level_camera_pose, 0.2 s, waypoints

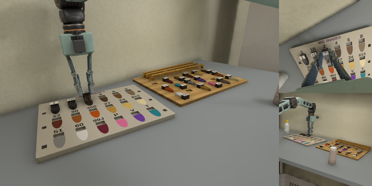R -196 217 552, 2 100 -3, 89 0 45, 23. Base. Camera 275, -1 40 92, 100 4 0
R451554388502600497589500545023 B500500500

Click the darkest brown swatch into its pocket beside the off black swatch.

R451555388502600497589500545000
